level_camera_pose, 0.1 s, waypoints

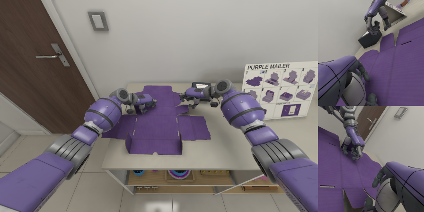R 156 468 471, -20 97 14, -79 -24 57, 16, tips 20 26 106, 17 70 107, 6 44 74, -10 40 66. L -55 518 475, 19 97 14, -80 23 -55, 19, tips 17 -23 106, 17 -70 108, 6 -43 74, -10 -40 66. Base. Head 0 46. Camera 522, 0 72 70, 100 0 0
R539617368480597514421476557016t500500500i500500500m500500500r500500500 L486629369519597514420523445019t500500500i500500500m500500500r500500500 B500500500 E500500

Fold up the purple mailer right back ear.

R543624368481597514421476556019t498498501i500501500r500500501 L487630368519597514420524445019t501500500i500500501m500500501 E495497
